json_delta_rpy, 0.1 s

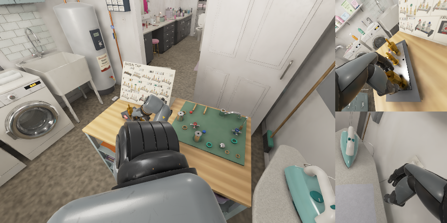R 528 -238 1108, 0 0 -100, 98 18 0, 34, tips 17 21 123, 26 72 125, 6 72 125, -15 72 121. L 50 643 969, 1 1 -100, 74 -67 0, 43, tips 17 -17 123, 26 -76 124, 6 -76 125, -13 -40 66. Base. Head 77 43. Camera 71 81 1550, 17 72 -68, 97 -23 0

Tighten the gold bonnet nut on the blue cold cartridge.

{"left": {"position": {"x": -0.4, "y": 0.4, "z": -0.2}, "rotation": {"roll": -0.1, "pitch": 0.0, "yaw": 0.8}}}
